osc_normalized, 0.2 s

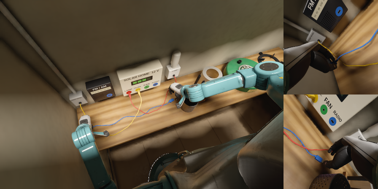R 475 -54 60, 4 -6 -100, 98 21 2, 32, tips 15 23 124, 21 71 125, 4 71 125. L 410 456 83, 0 20 -98, -99 -12 -3, 12, tips 15 -32 124, 21 -58 125, 3 -58 125. Base. Camera 118 229 821, 48 -11 -87, -27 -96 -3

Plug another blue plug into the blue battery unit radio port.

[0.000, 0.002, -0.005, 0.000, 0.000, 0.000, 0.32, 0.000, 0.000, 0.000, 0.000, 0.000, 0.000, 0.000, 0.000, 0.000, 0.000, 0.000, 0.000, 0.000, 0.000, 0.000, 1.00, 0.000, 0.000, 0.000, 0.000, 0.000, 0.000, 0.000, 0.000, 0.000, 0.000, 0.000, 0.000]
